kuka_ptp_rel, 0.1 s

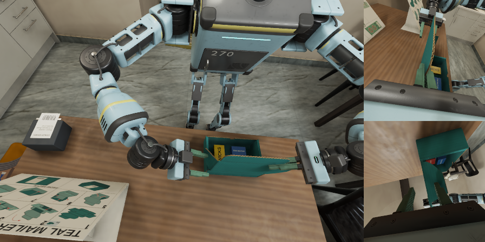R joints 110 47 -93 84 -36 54 -76, 567 -133 960, -1 86 -51, -100 0 1, 50. L joints 108 41 -84 86 135 -53 -64, 568 72 999, -1 -86 -50, -100 1 1, 3. Torso joints 410. Base. Camera 705 -225 1497, -48 2 -87, -3 100 4

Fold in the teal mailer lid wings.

R: PTP_REL {A1 -0.10, A2 -0.08, A3 -0.03, A4 1.27, A5 -0.29, A6 -1.05, A7 0.59}
R: GRIP(46.8)
L: PTP_REL {A1 0.02, A2 0.01, A3 -0.02, A4 0.06, A5 -0.02, A6 0.04, A7 0.05}
L: GRIP(0.0)
